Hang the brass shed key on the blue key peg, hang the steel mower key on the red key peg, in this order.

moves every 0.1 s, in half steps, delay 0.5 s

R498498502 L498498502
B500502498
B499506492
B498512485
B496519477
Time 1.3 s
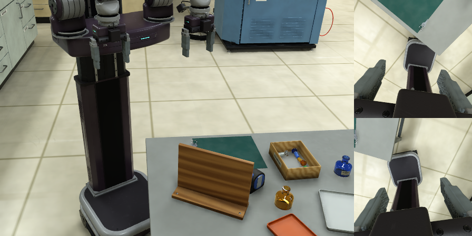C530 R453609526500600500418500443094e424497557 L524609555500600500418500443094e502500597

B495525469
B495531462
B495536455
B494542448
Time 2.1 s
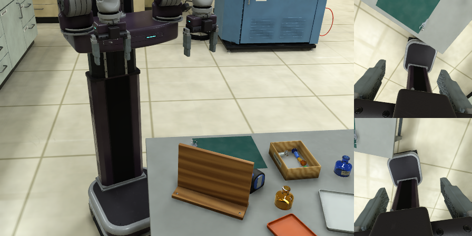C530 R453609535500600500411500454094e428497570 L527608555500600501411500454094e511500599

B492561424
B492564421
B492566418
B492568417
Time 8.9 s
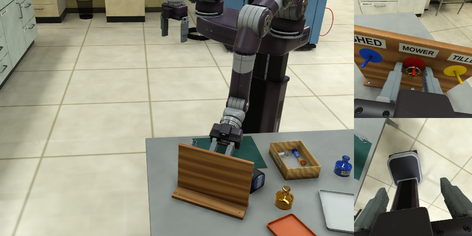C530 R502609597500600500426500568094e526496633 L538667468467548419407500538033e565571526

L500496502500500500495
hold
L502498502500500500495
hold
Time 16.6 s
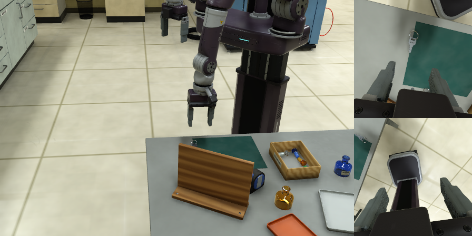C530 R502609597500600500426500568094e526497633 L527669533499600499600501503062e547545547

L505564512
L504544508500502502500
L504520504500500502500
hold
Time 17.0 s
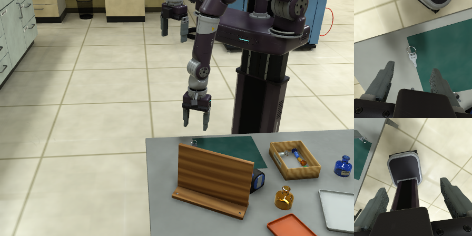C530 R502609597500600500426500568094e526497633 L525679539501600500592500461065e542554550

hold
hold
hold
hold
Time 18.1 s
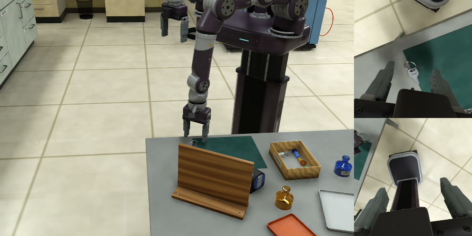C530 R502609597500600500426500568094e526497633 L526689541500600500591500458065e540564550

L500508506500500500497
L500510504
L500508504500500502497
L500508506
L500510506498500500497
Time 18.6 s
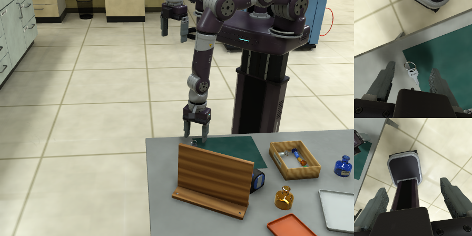C530 R502609597500600500426500568094e526497633 L526690541500600500591500458062e540565550

L500510504
L500508506500500500497
L502508506
L502508506500500500497
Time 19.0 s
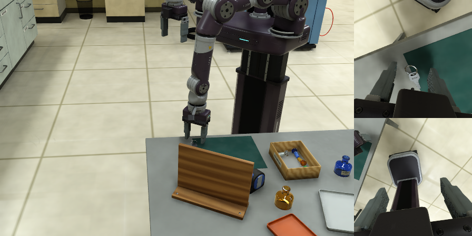C530 R502609597500600500426500568094e526497633 L526692542500600500591500458056e540567550

L502508506
L502498500500500500497
hold
L498498502500500502497
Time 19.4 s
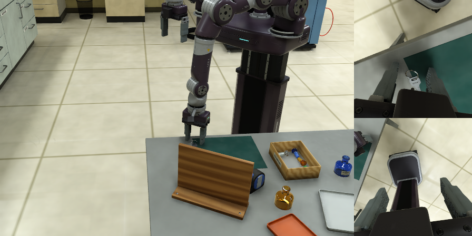C530 R502609597500600500426500568094e526497633 L526695543500600500591500458050e539569551

L500498502
hold
hold
L502500502500500500497
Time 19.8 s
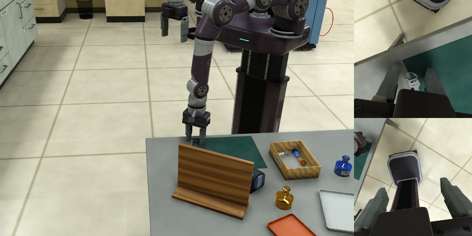C530 R502609597500600500426500568094e526497633 L526695543501600500591499458045e539569551

hold
L502500500500500500497
hold
L500500502500500502497
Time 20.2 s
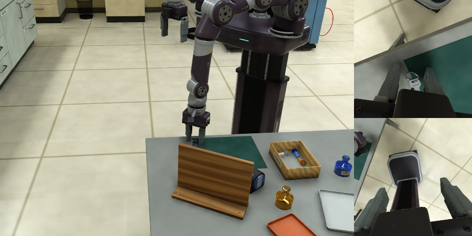C530 R502609597500600500426500568094e526497633 L526695543500600500590500457042e539569551

hold
L502500500500500500497
hold
L502500502500500500497
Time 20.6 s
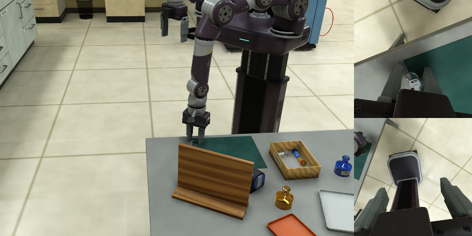C530 R502609597500600500426500568094e526497633 L526695543500600500590500457036e539569551

hold
L502500502500500500497
hold
L500500500500500502497
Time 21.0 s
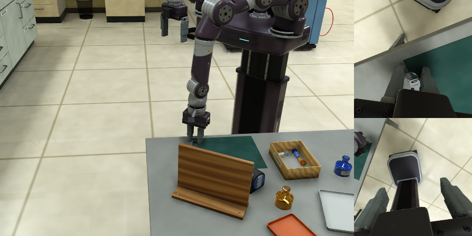C530 R502609597500600500426500568094e526497633 L526695543500600500590500457030e539569551

hold
hold
hold
hold
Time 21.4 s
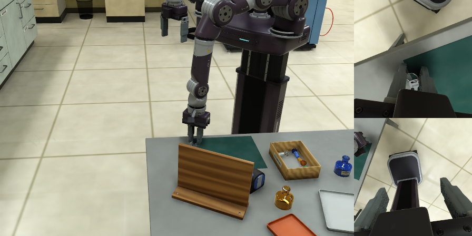C530 R502609597500600500426500568094e526497633 L526695543500600500590500457024e539569551

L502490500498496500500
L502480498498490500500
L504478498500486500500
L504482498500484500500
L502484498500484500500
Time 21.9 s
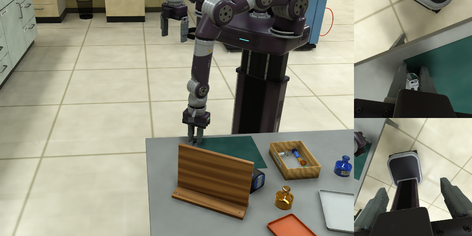C530 R502609597500600500426500568094e526497633 L526695543500600500590500457024e539569551

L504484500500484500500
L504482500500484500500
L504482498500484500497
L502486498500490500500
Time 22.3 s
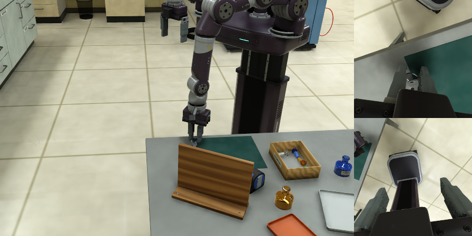C530 R502609597500600500426500568094e526497633 L526691543500600500594500466024e540566551

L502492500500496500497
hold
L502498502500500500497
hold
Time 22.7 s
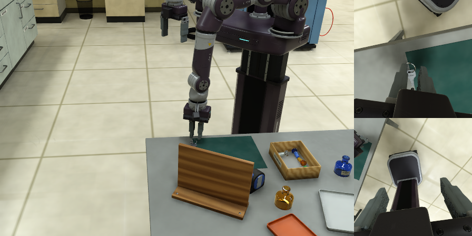C530 R502609597500600500426500568094e526497633 L526688542500600500597500476020e540562551

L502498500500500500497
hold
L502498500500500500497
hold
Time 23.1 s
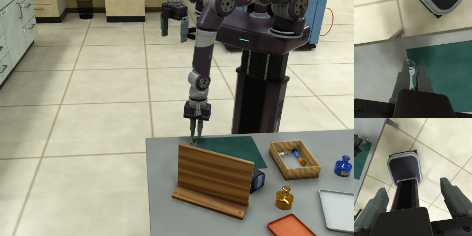C530 R502609597500600500426500568094e526497633 L526687542500600500598500479012e540561551

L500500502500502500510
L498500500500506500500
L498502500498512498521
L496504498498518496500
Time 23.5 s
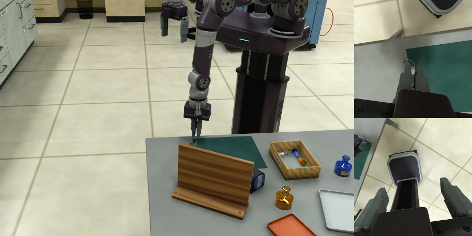C530 R502609597500600500426500568094e526497633 L526687542500600500598500479000e540561551

L494506498498522494516
L492504496498522494500
L494504498500522494507
L496502498500516496500
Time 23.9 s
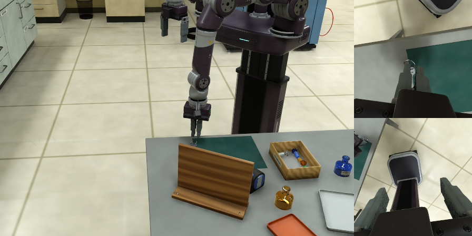C530 R502609597500600500426500568094e526497633 L526687542500600500597500476024e540562551

L498500500498510498500
L500500500
L502500500500502500500
L502498500
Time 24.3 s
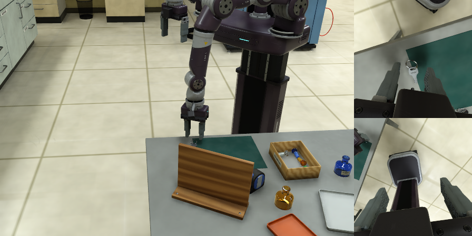C530 R502609597500600500426500568094e526497633 L524689541504600498592495461052e539564552

hold
L502500502500500500497
L504504504
L504506504
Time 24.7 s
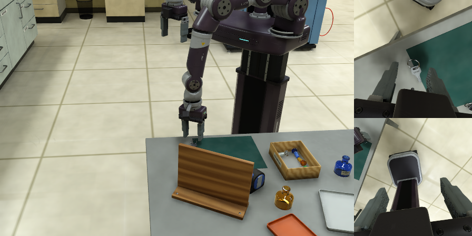C530 R502609597500600500426500568094e526497633 L524689541506600497589493455052e539565553

L504508506
L506510506500500502497
L506510504
L504508504500500500497
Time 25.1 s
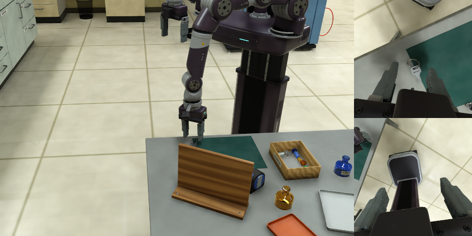C530 R502609597500600500426500568094e526497633 L524689541506600497589493455049e538565553

L504508506
L502508506
L502508506
L504508506
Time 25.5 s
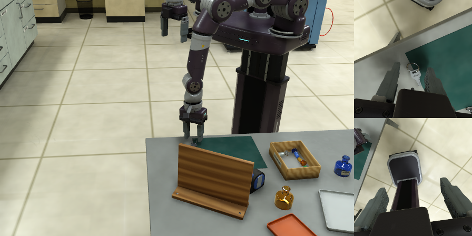C530 R502609597500600500426500568094e526497633 L525692542506600497589494455046e538567553

L504508506
L504508506
L502498500
hold
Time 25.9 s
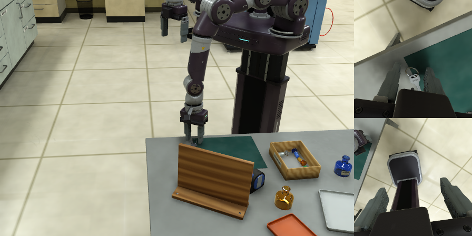C530 R502609597500600500426500568094e526497633 L525694543506600497589493455043e538569553

hold
hold
hold
hold
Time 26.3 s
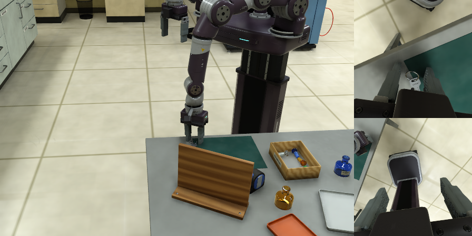C530 R502609597500600500426500568094e526497633 L525695543505600497589494455042e538570553

L502500502500500500497
hold
hold
L502500500500500500497
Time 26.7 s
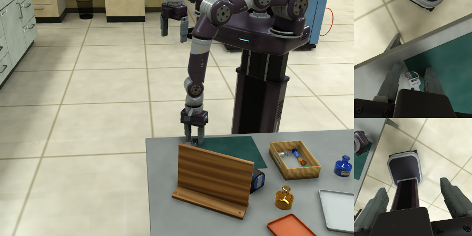C530 R502609597500600500426500568094e526497633 L525695543506600497589494455043e538570553

hold
L500500500500500500497
hold
L502500500498500500497
hold
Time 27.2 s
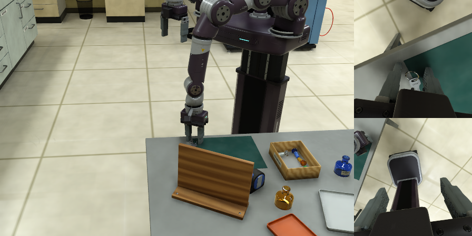C530 R502609597500600500426500568094e526497633 L525695543506600497589494455036e538570553

L504500502500500500497
hold
L506500500500500500497
hold
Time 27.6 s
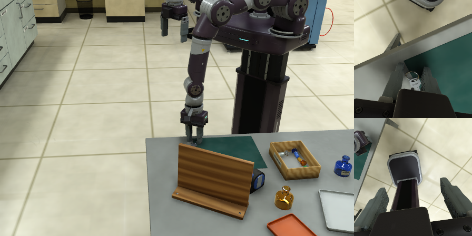C530 R502609597500600500426500568094e526497633 L525695543506600497589494455031e538570554

L508500500500500498497
hold
L508500500500500498497
hold
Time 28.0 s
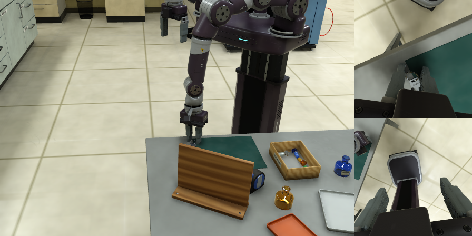C530 R502609597500600500426500568094e526497633 L525695544505600497589494455027e538570554

hold
hold
L504500502
L502500504
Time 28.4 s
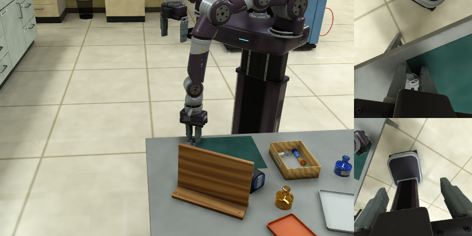C530 R502609597500600500426500568094e526497633 L524695544505600497589494455025e538570554

L498502506
L496502506500502500500
hold
hold
hold
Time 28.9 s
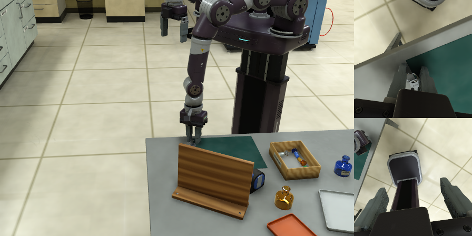C530 R502609597500600500426500568094e526497633 L524695544505600497589494456024e538570554

hold
hold
L498498504502498504500
L498494502502494506500
